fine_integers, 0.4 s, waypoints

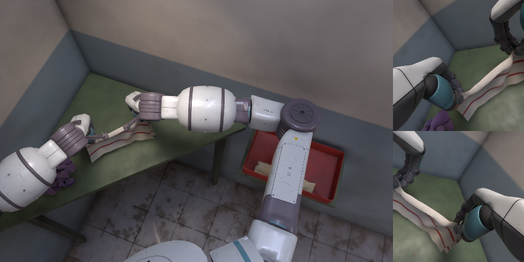R 744 -115 151, -3 0 -100, 98 17 -3, 0, tips 23 52 151, 30 70 154, 6 69 153. L 730 80 151, -5 0 -100, -100 7 5, 0, tips 22 -52 151, 29 -70 154, 6 -68 153. Base. Camera 111 -87 1286, 40 -16 -90, -38 -92 0
74428,-11453,15131,-20088,-23862,313,0,2297,5241,15084,2961,7032,15406,562,6910,15321,72960,8019,15109,21216,-22710,-483,0,2248,-5190,15114,2947,-7001,15419,624,-6827,15319,0,0,0

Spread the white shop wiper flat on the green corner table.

70527,-11361,14427,-20205,-23264,855,0,2427,7146,14275,2907,5448,14783,615,6294,15040,69690,8139,14405,20605,-22759,-902,0,2480,-7172,14297,2896,-5283,14714,644,-6265,15027,-8,11,0
